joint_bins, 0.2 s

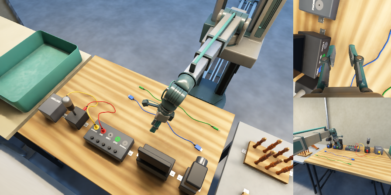R joints 5 95 130 130 -13 -75 -110, 836 -114 118, 32 -24 -92, -92 -31 -24, 31. Torso joints 591. Base. Camera 1201 61 954, -49 -28 -83, -49 87 -1

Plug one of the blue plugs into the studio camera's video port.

125 130 127 127 150 115 144 97 128 128 128 128
